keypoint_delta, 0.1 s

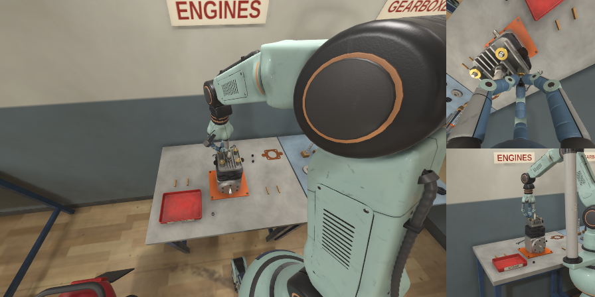R -10 474 402, 0 100 0, -54 0 84, 6, tips 0 -10 146, 10 6 147, -10 6 145. Base. Head -8 50. Camera 744, 0 77 64, 100 0 0

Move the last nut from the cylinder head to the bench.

R500500500502500496497500504t500518489i477486483m521488486 B500500500
